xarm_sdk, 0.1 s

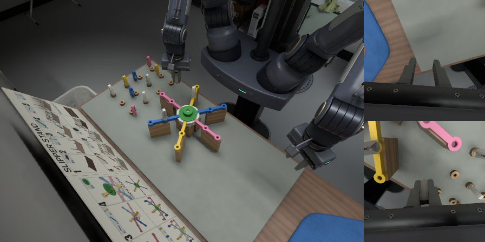R 356 -169 142, 0 -1 -100, 65 -76 1, 12. L 395 379 209, 0 0 -100, -40 -92 0, 32. Base. Camera 814 332 817, -39 -41 -83, -70 71 -2
right.set_servo_cartesian([355.8, -169.2, 141.9, 179.6, 0.1, 40.5])
right.set_gripper_position(92)
left.set_servo_cartesian([395.3, 378.6, 209.2, 179.9, -0.1, -23.7])
left.set_gripper_position(250)
base.move(0.0, 0.0, 0.0)

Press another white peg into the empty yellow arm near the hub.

right.set_servo_cartesian([395.5, -125.1, 165.2, 179.9, -0.3, 38.1])
right.set_gripper_position(0)
left.set_servo_cartesian([395.1, 378.5, 209.5, 179.9, -0.1, -23.7])
